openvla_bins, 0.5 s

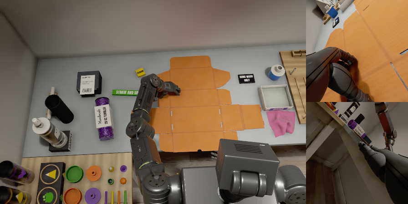R 356 312 1378, -41 17 90, -81 -53 -26, 24, tips 47 87 62, 22 121 81, 4 127 89, -15 122 82, -33 101 75. L 91 -35 1466, 5 41 91, -98 21 -4, 81, tips 13 10 103, 17 -89 104, 4 -89 104, -11 -90 102, -24 -88 86. Base. Camera 2113, -5 -42 -91

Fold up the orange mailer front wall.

131 77 95 122 130 103 76 128 128 128 128 128 128 128 128 128 128 128 128 128 128 128 128 128 128 128 128 128 255 128 128 128 128 128 128 128 127 128 128 128 128 128 128 128 128 128 128
